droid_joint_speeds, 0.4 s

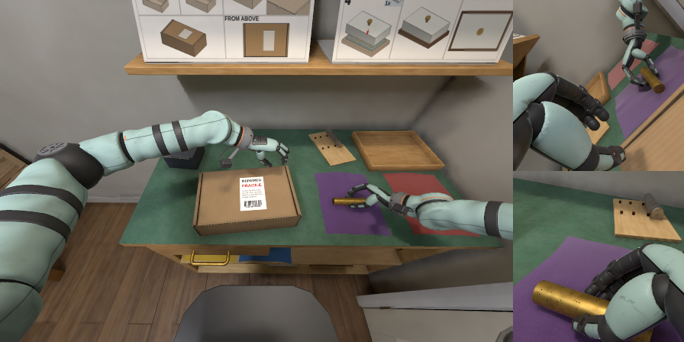R joints 63 94 -100 112 63 12 62, 433 -320 22, 2 64 -77, 100 -2 0, 19, tips 13 20 104, 18 52 105, 4 51 106. L joints 79 42 -70 92 126 -40 -33, 495 -62 144, 2 -39 -92, -3 92 -39, 29, tips 12 -19 104, 18 -60 105, 3 -60 105. Torso joints 221. Base. Head 0 43. Camera 154 -2 538, 62 0 -79, 0 -100 0

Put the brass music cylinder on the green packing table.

[-0.03, -0.01, 0.02, 0.00, 0.03, 0.00, -0.04, 0.95, 0.000, 0.000, 0.000, 0.000, 0.000, 0.000, 0.000, 0.000, 0.000, 0.00, 0.00, 0.00, 0.00, 0.00, 0.00, 0.00, 0.64, 0.000, 0.000, 0.000, 0.000, 0.000, 0.000, 0.000, 0.000, 0.000, 0.000, 0.000, 0.000, 0.000, 0.00, 0.00]
